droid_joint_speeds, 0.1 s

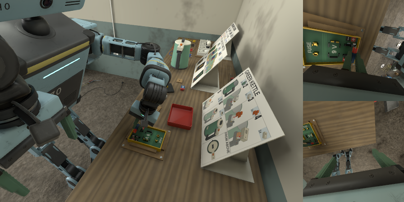R joints 139 62 -82 122 -66 107 -116, 381 -282 285, 1 1 -100, 0 -100 -1, 110. L joints 110 18 -91 91 103 -90 -18, 433 28 62, -33 -4 -94, -94 3 33, 13. Torso joints 407. Base. Camera 611 -370 560, -22 75 -63, 95 31 4

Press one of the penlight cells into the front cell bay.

[0.00, 0.01, 0.00, 0.00, 0.00, 0.00, -0.01, 0.00, -0.02, -0.03, -0.01, -0.02, -0.01, 0.01, 0.00, 1.00, 0.000, 0.000, 0.000, 0.00]
